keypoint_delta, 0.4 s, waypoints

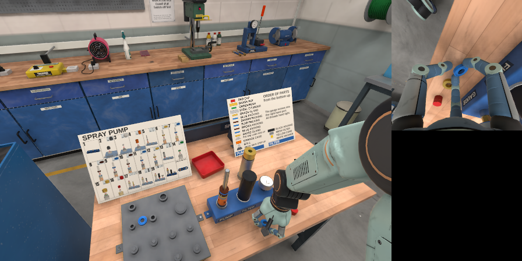R 259 662 281, 0 100 1, -33 -1 94, 27, tips 0 -18 144, 22 9 145, -21 8 146. Base. Camera 669, 0 62 78, 100 0 0

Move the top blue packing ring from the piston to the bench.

R500502500495499513505499485t500500500i492500498m508499498 B500500500
